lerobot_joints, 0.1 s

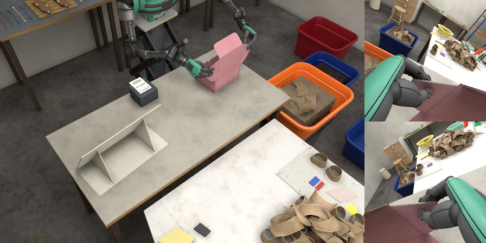R joints 20 14 -3 103 37 -50 53, 618 -148 196, 40 81 -43, 90 -45 1, 0, tips 15 40 124, 26 51 126, 5 55 125, -10 40 60, -21 40 54. L joints 37 47 -37 99 46 -29 84, 626 147 199, 36 -83 -43, -92 -40 1, 0, tips 15 -42 124, 24 -53 125, 8 -56 125, -10 -41 61, -21 -40 55. Torso joints 286. Base. Camera 1463 -1200 1341, -46 46 -76, 70 71 1
{"right_j1.pos": 20.4, "right_j2.pos": 13.6, "right_j3.pos": -2.5, "right_j4.pos": 102.8, "right_j5.pos": 37.1, "right_j6.pos": -50.3, "right_j7.pos": 53.3, "right_grip.pos": 0, "right_thumb_x.pos": 15.1, "right_thumb_y.pos": 40.4, "right_thumb_z.pos": 124.1, "right_index_x.pos": 25.8, "right_index_y.pos": 51.3, "right_index_z.pos": 125.5, "right_middle_x.pos": 5.2, "right_middle_y.pos": 55.1, "right_middle_z.pos": 124.6, "right_ring_x.pos": -10.0, "right_ring_y.pos": 39.8, "right_ring_z.pos": 59.8, "right_little_x.pos": -21.4, "right_little_y.pos": 39.6, "right_little_z.pos": 54.5, "left_j1.pos": 36.9, "left_j2.pos": 47.1, "left_j3.pos": -36.9, "left_j4.pos": 99.0, "left_j5.pos": 46.2, "left_j6.pos": -28.8, "left_j7.pos": 84.4, "left_grip.pos": 0, "left_thumb_x.pos": 15.2, "left_thumb_y.pos": -41.6, "left_thumb_z.pos": 123.9, "left_index_x.pos": 24.0, "left_index_y.pos": -53.2, "left_index_z.pos": 124.6, "left_middle_x.pos": 7.9, "left_middle_y.pos": -56.0, "left_middle_z.pos": 125.2, "left_ring_x.pos": -10.0, "left_ring_y.pos": -40.6, "left_ring_z.pos": 60.6, "left_little_x.pos": -21.1, "left_little_y.pos": -40.0, "left_little_z.pos": 54.8, "t1.pos": 285.8, "forward.pos": 0.0, "left.pos": 0.0, "turn_left.pos": 0.0}

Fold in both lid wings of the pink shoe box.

{"right_j1.pos": 19.6, "right_j2.pos": 12.8, "right_j3.pos": -2.3, "right_j4.pos": 103.9, "right_j5.pos": 34.7, "right_j6.pos": -50.3, "right_j7.pos": 54.8, "right_grip.pos": 0, "right_thumb_x.pos": 18.1, "right_thumb_y.pos": 64.5, "right_thumb_z.pos": 112.8, "right_index_x.pos": 20.5, "right_index_y.pos": 38.1, "right_index_z.pos": 119.6, "right_middle_x.pos": 5.0, "right_middle_y.pos": 45.0, "right_middle_z.pos": 119.7, "right_ring_x.pos": -10.0, "right_ring_y.pos": 40.8, "right_ring_z.pos": 57.3, "right_little_x.pos": -21.3, "right_little_y.pos": 40.6, "right_little_z.pos": 52.8, "left_j1.pos": 35.2, "left_j2.pos": 46.4, "left_j3.pos": -35.3, "left_j4.pos": 100.3, "left_j5.pos": 42.3, "left_j6.pos": -30.1, "left_j7.pos": 87.3, "left_grip.pos": 0, "left_thumb_x.pos": 18.0, "left_thumb_y.pos": -65.6, "left_thumb_z.pos": 113.2, "left_index_x.pos": 21.2, "left_index_y.pos": -42.3, "left_index_z.pos": 119.9, "left_middle_x.pos": 5.8, "left_middle_y.pos": -43.4, "left_middle_z.pos": 119.1, "left_ring_x.pos": -10.0, "left_ring_y.pos": -41.1, "left_ring_z.pos": 58.0, "left_little_x.pos": -21.1, "left_little_y.pos": -40.3, "left_little_z.pos": 53.1, "t1.pos": 285.8, "forward.pos": 0.0, "left.pos": 0.2, "turn_left.pos": 0.0}
